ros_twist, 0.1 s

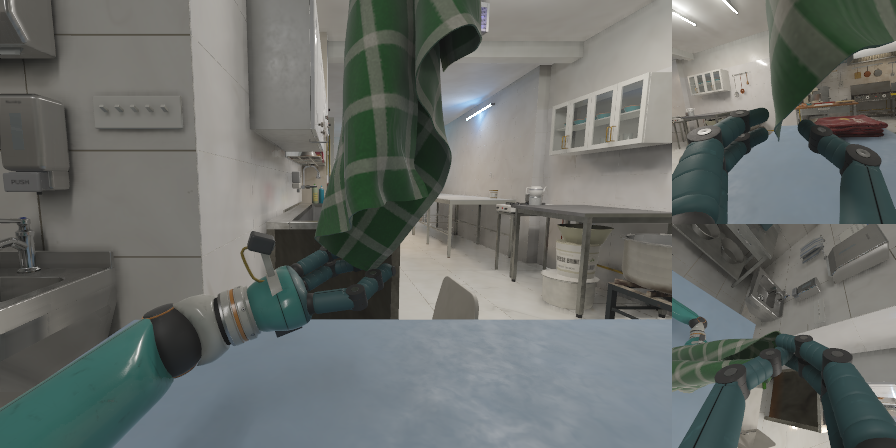R 514 -75 1506, 44 78 -44, 58 13 80, 0, tips 0 1 143, 12 0 144, -12 5 147. L 588 -44 1011, 26 -93 28, -94 -31 -16, 29, tips 0 23 145, 12 -23 147, -12 -24 146. Base. Head 0 7. Camera 201 0 1107, 99 0 -12, 0 -100 0

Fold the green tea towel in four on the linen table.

right_twist: {linear: {x: 0.000, y: 0.000, z: 0.000}, angular: {x: 0.00, y: 0.00, z: 0.00}}
right_gripper: {position: 0.000}
right_thumb: {thumb_x: 0.000, thumb_y: 0.000, thumb_z: 0.000}
right_index: {index_x: 0.000, index_y: 0.000, index_z: 0.000}
right_middle: {middle_x: 0.000, middle_y: 0.000, middle_z: 0.000}
left_twist: {linear: {x: 0.003, y: -0.019, z: 0.008}, angular: {x: 0.00, y: 0.00, z: 0.00}}
left_gripper: {position: 0.029}
left_thumb: {thumb_x: 0.000, thumb_y: 0.000, thumb_z: 0.000}
left_index: {index_x: 0.000, index_y: 0.000, index_z: 0.000}
left_middle: {middle_x: 0.000, middle_y: 0.000, middle_z: 0.000}
cmd_vel: {linear: {x: 0.000, y: 0.000}, angular: {z: 0.00}}
head: {pan: 0.00, tilt: 0.00}
